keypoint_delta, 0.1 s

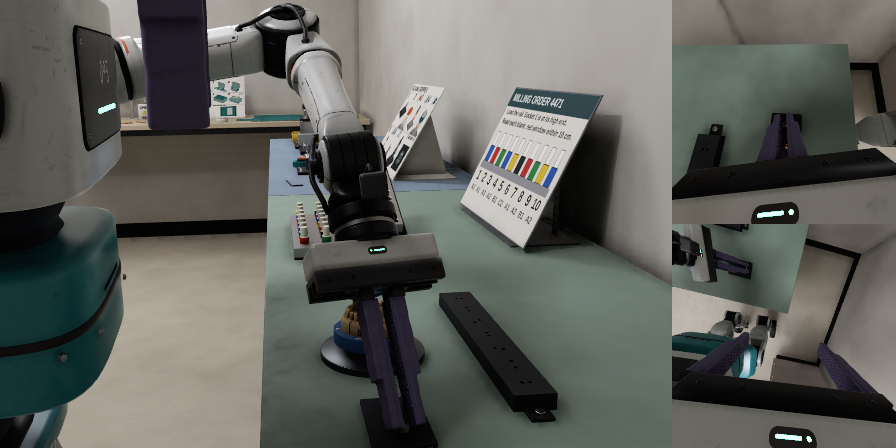R -78 14 352, 0 100 0, 17 0 -98, 128. L 57 312 555, 17 82 -55, -96 0 -29, 10. Base. Camera 336, 0 23 97, 100 2 0

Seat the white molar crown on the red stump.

L500493500509501503491501497
